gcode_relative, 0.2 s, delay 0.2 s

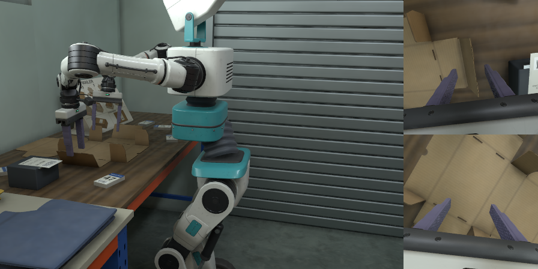R 505 -99 87, -2 26 -97, 92 38 8, 95. L 476 202 77, 0 -9 -100, 2 100 -9, 66. Base. Camera -255 1376 483, 20 -95 -25, -98 -21 3

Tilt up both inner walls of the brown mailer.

T1 G91 G1 X6.3 Y8.7 Z-27.0 A1.1 B1.8 C-6.8 S94.7
T2 G91 G1 X-0.2 Y-9.7 Z-17.3
